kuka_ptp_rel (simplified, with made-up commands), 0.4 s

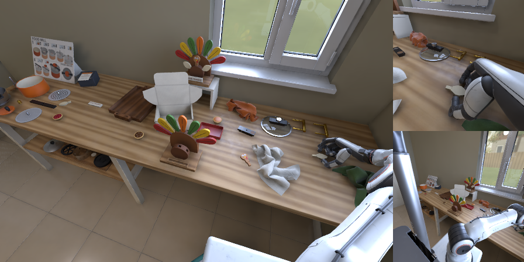R joints 40 68 55 37 72 -87, 733 -289 821, -2 50 -86, 99 11 4, 29, tips 25 32 156, 23 101 158, 9 62 105, -14 57 94, -30 56 84. Torso joints 532. Base. Camera 19 177 1600, 66 19 -72, 28 -96 0

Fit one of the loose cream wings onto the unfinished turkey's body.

PTP_REL {A1 0.02, A2 -0.82, A3 0.61, A4 -0.14, A5 0.16, A6 0.11}
GRIP(17.9)
SET_thumb({thumb_x 0.1, thumb_y 4.4, thumb_z 0.2})
SET_index({index_x 0.7, index_y -3.8, index_z 0.4})
